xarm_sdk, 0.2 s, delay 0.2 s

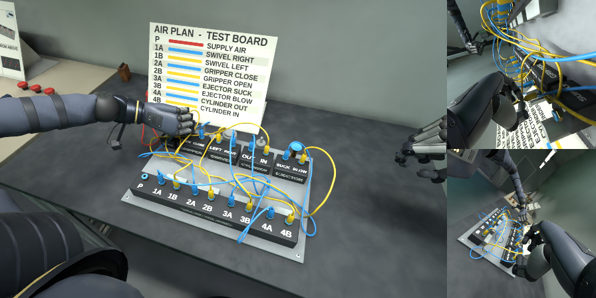R 454 -152 216, 5 42 -90, -18 89 41, 13, tips 17 27 106, 17 67 108, 6 43 74, -10 40 66, -22 39 60. L 512 335 90, 87 -19 -46, 22 98 0, 0, tips 17 -36 106, 19 -55 108, 7 -44 74, -10 -40 66, -21 -39 60. Base. Head 26 49. Camera 120 34 518, 59 29 -75, 44 -90 0
right.set_servo_cartesian([453.6, -152.0, 215.7, 155.6, 7.1, -171.7])
right.set_gripper_position(117)
right.move_thumb(17.3, 26.9, 106.1)
right.move_index(17.3, 67.1, 107.9)
right.move_middle(6.1, 43.3, 74.2)
right.move_ring(-10.0, 40.2, 65.8)
right.move_little(-21.5, 38.8, 59.8)
left.set_servo_cartesian([511.8, 335.0, 90.0, -179.8, 62.7, 167.6])
left.set_gripper_position(0)
left.move_thumb(17.5, -36.4, 106.5)
left.move_index(19.0, -54.5, 107.9)
left.move_middle(6.6, -43.8, 73.8)
left.move_ring(-9.7, -40.2, 65.8)
left.move_little(-21.1, -38.9, 59.6)
base.move(0.0, 0.0, 0.0)
head.move(25.9, 48.8)

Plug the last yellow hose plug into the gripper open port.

right.set_servo_cartesian([453.7, -151.9, 215.6, 155.6, 7.1, -171.7])
right.set_gripper_position(116)
right.move_thumb(17.3, 26.8, 106.1)
right.move_index(17.2, 66.8, 107.9)
right.move_middle(6.0, 43.4, 74.4)
right.move_ring(-10.0, 39.9, 65.3)
right.move_little(-21.3, 38.8, 59.9)
left.set_servo_cartesian([511.9, 335.1, 89.7, -179.8, 62.7, 167.6])
left.move_thumb(17.3, -41.9, 106.0)
left.move_index(19.9, -47.5, 106.5)
left.move_middle(6.6, -43.8, 74.0)
left.move_ring(-9.8, -40.1, 65.8)
left.move_little(-21.3, -39.4, 59.2)
